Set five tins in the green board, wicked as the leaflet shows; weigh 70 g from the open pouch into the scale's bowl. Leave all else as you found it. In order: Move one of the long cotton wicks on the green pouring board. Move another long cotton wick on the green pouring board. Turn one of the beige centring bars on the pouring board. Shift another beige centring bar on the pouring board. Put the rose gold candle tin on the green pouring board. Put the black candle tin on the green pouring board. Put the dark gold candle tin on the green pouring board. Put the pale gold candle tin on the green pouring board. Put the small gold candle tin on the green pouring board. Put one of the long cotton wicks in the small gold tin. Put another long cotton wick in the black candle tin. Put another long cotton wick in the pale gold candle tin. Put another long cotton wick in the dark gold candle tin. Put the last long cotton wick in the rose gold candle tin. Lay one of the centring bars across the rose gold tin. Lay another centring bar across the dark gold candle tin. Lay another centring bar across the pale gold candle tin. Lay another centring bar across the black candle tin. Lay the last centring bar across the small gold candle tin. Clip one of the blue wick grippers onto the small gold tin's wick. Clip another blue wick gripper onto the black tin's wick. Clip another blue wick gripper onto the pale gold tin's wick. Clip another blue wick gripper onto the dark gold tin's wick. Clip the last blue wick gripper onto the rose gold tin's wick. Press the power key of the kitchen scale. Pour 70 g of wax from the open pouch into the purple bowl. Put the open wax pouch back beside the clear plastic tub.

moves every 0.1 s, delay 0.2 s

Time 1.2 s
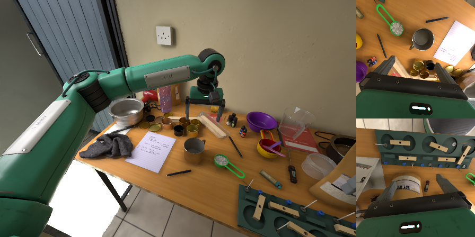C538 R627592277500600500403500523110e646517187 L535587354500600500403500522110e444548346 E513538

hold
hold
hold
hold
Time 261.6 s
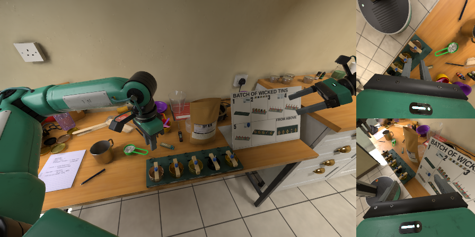C538 R609571362428564526534500594100e645527254 L476593330500600500434500575022e384556333 E518538

R499479499e499481504 L500480499e501481501
R499480499e499481503 L500480499e501481501
R500478499e499480503 L500479499e501480501
R500478499e499480503 L499478499e501479500
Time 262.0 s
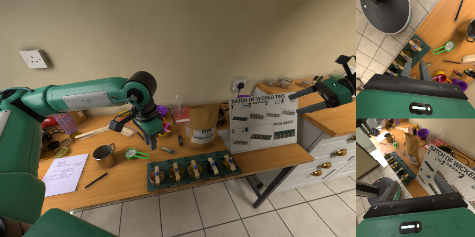C538 R609571362428564526534500594100e645527254 L476594330500600500434500575022e384556333 E518538

R499477499e499479503 L499477499e501479500
R499477499e499479503 L499477499e501478501
R499475499e499478503 L500476499e501477501
R500477498e499479503 L500478499e501478501
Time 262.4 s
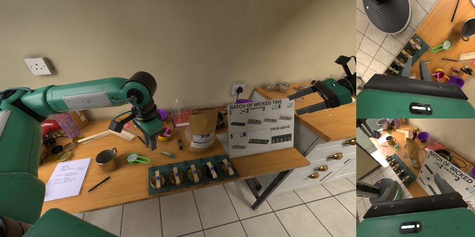C538 R609571362428564526534500594100e645527254 L476594330500600500434500575022e384556333 E518538

R500477498e498479503 L500477499e501479501
R499480499e498482504 L499480499e501482500
R499480499e499483504 L499481499e501483501
R499481499e499482504 L499481499e501482501
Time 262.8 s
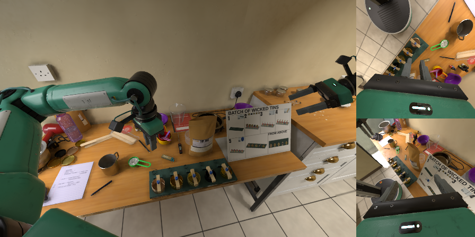C538 R609571362428564526534500594100e645527254 L476593330500600500434500575022e384555333 E518538

R499479499e499481504 L500479499e501480501
R499478499e499480504 L500478499e501479501
R500476499e499479503 L499477499e501478501
R500476498e499478503 L499477499e501478500
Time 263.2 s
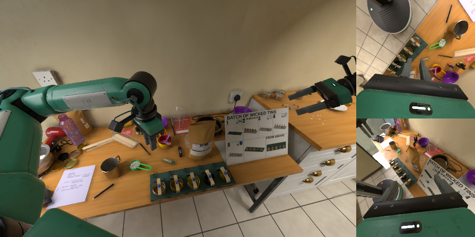C538 R609571362428564526534500594100e645527254 L476594330500600500434500575022e384556333 E518538

R499477498e499479503 L499477499e501479501
R499477499e498479504 L499477499e501479501
R499479499e498480504 L500479499e501480501
R499479499e499481504 L500480499e501480501
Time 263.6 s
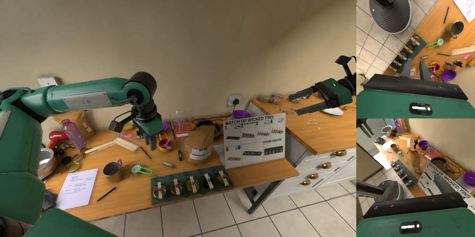C538 R609571362428564526534500594100e645527254 L475594330500600500434500575022e384556333 E518538

R499479499e499481504 L500479499e501480501
R500480499e499481504 L499481499e500481500
R499484498e499483504 L499484498e500482500
R499489498e499488504 L499489498e500487500
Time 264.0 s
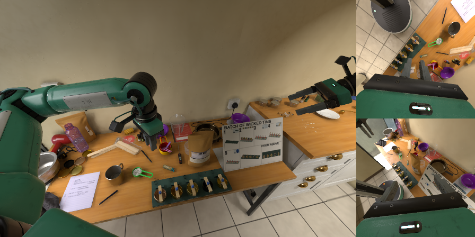C538 R609572362428564526534500594100e645527254 L476594330500600500434500575022e384556333 E518538

R499493499e499494504 L500493499
hold
hold
hold
